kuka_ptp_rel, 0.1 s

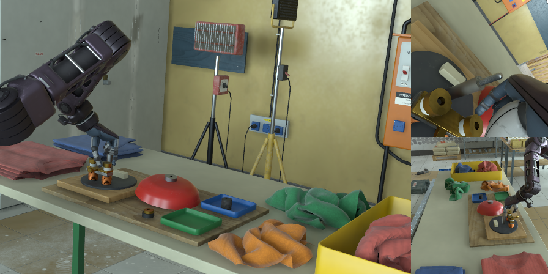R joints 122 7 -134 107 79 -70 110, 499 -50 102, -8 -25 -96, 95 -31 0, 19, tips 12 18 104, 13 61 105, 6 37 57, -8 34 49, -18 34 45. Torso joints 565. Base. Camera -644 -1062 505, 84 51 -20, 53 -84 7

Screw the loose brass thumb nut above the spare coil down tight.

PTP_REL {A1 -1.45, A2 5.90, A3 1.94, A4 3.28, A5 -7.00, A6 4.03, A7 -9.89}
GRIP(19.2)
SET_middle({middle_x -0.5, middle_y -0.1, middle_z 1.4})
